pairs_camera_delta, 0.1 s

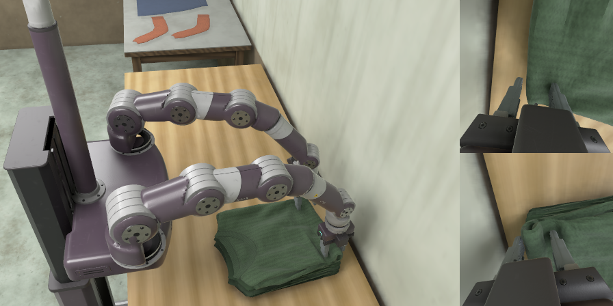R 318 295 1279, 9 71 70, -95 27 -16, 48. L 260 170 1419, 9 71 69, -95 27 -16, 48. Base. Camera 1955, 4 -75 -67

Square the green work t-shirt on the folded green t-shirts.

R: position x=+7 y=-3 z=+1 rotation rx=+0.8 ry=+1.6 rz=-1.8 grip=+8 | L: position x=+7 y=-3 z=+0 rotation rx=+0.8 ry=+1.6 rz=-1.7 grip=+7 | base forward=+0 left=+0 turn_left=+0.0
